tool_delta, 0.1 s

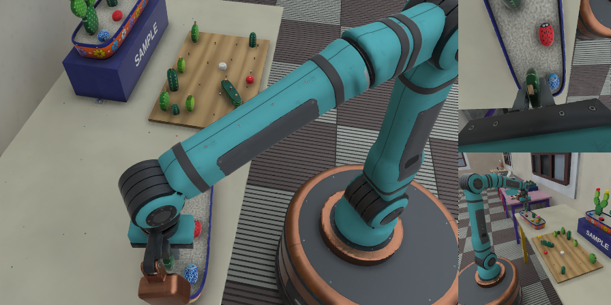R -121 718 317, 0 100 1, 100 0 -2, 20. Camera 1583, 0 78 62, 100 0 0

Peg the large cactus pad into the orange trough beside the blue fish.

R500500504500500500480
